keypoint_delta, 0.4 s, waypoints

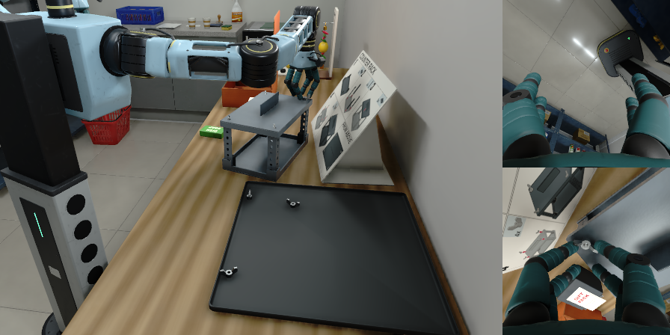R 160 372 1153, 0 100 0, -87 0 -50, 19, tips 18 -17 132, 19 18 132, -19 16 131, -19 -16 131. L -584 230 1363, 0 100 0, 53 0 -85, 112, tips 19 66 131, 19 -66 131, -19 -66 131, -19 66 131. Base. Camera 1404, 0 49 87, 100 0 0

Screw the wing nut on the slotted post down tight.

R497496499484500495516500504t503505498i500492497m500499500r500500500 L500500500 B500500500
